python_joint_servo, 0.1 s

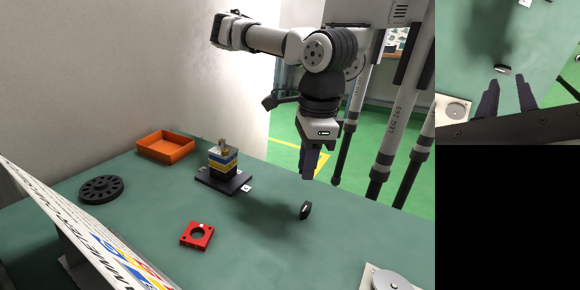R joints 27 104 -86 118 -75 87 -55, 593 229 113, -1 -1 -100, -56 -83 1, 27. Torso joints 627. Base. Camera 945 510 390, -41 -78 -47, -88 48 -1
arm.servo_j([0.480, 1.817, -1.501, 2.063, -1.316, 1.522, -0.959])
arm.gripper.move(0.027)
torso.move(0.627)
base.move(0.000, 0.000, 0.000)

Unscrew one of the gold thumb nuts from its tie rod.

arm.servo_j([0.535, 1.884, -1.485, 2.060, -1.246, 1.500, -0.520])
